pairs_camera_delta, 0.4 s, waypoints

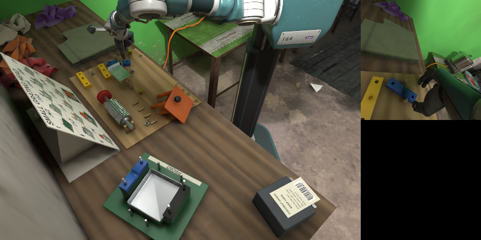R -257 -309 1145, 2 64 77, -9 -76 64, 42, tips 15 18 124, 24 75 126, 6 75 125, -10 40 66, -21 39 60. Base. Camera 1556, -2 -64 -77

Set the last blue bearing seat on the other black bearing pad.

position x=-1 y=+36 z=+42 rotation rx=+0.0 ry=+0.5 rz=+1.2 thumb thumb_x=+0 thumb_y=+0 thumb_z=+0 index index_x=+0 index_y=+0 index_z=+0 ring ring_x=+0 ring_y=+0 ring_z=+0 little little_x=+0 little_y=+0 little_z=-1 | base forward=+0 left=+0 turn_left=+0.0
